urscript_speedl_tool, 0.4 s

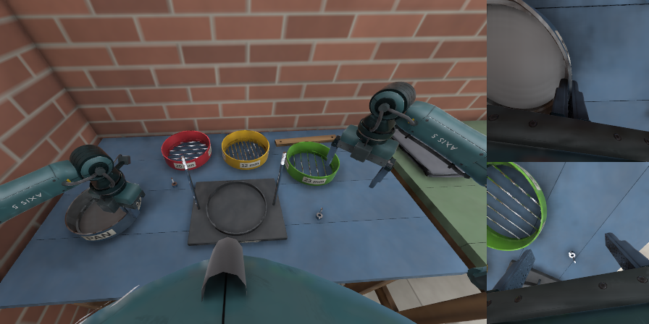R 294 396 347, 0 100 -1, 75 -1 -66, 110. L -318 499 279, 0 100 0, 98 0 -20, 3. Base. Head -4 46. Camera 531, 0 72 70, 100 0 0

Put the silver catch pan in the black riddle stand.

speedl(in_tool([0.000, 0.000, 0.000, 0.00, 0.00, 0.00]), a=5) # right
rq_move(0) # right
speedl(in_tool([-0.002, 0.000, -0.047, 0.00, 0.00, 0.00]), a=5) # left
rq_move(254) # left
set_base([0.000, 0.000, 0.000])
set_head([0.00, 0.00])
